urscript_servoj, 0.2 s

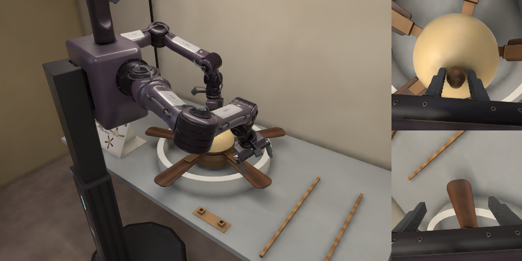R joints 94 100 -112 124 -54 -21 32, 394 -416 222, 37 -5 -93, -89 25 -38, 110. L joints 95 -2 -111 75 -71 10 117, 479 -58 220, 0 0 -100, 77 64 0, 39. Torso joints 809. Base. Camera -311 -1025 944, 49 69 -53, 80 -60 -4
servoj([1.6400, 1.7463, -1.9613, 2.1592, -0.9472, -0.3733, 0.5513]) # right
rq_move(0) # right
servoj([1.6599, -0.0361, -1.9377, 1.3032, -1.2374, 0.1797, 2.0437]) # left
rq_move(165) # left
set_torso([0.809])
set_base([0.000, 0.000, 0.0000])

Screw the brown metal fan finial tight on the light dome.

servoj([1.6609, -0.0384, -1.9373, 1.3002, -1.2393, 0.1819, 2.0418]) # left
rq_move(255) # left
set_base([0.000, 0.000, -0.0003])
